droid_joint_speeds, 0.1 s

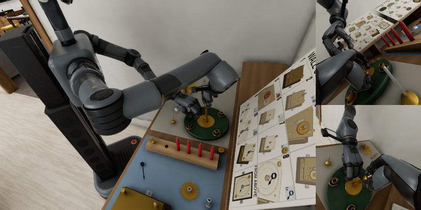R joints 31 98 -31 104 129 -64 -56, 503 -378 134, -1 -1 -100, 40 92 -1, 14, tips 16 31 123, 25 63 125, 6 61 124, -13 41 59. L joints 60 4 -86 74 -16 -19 82, 460 -353 38, 23 -52 -82, -34 75 -57, 6, tips 17 -29 106, 25 -61 109, 6 -44 75, -13 -40 67. Torso joints 564. Base. Camera 165 -822 629, 20 73 -66, 92 -38 -14

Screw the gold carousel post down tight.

[-0.30, 0.72, -0.12, 0.77, -0.59, 1.34, 1.90, 1.00, 0.000, 0.000, 0.000, -0.010, -0.007, -0.008, 0.000, 0.000, 0.000, 0.000, 0.000, 0.000, 0.00, -0.01, 0.00, -0.01, 0.00, 0.00, 0.00, 0.85, 0.000, 0.000, 0.000, 0.000, 0.000, 0.000, 0.000, 0.000, 0.000, 0.000, 0.000, 0.000, 0.000, 0.000, 0.000, 0.00]
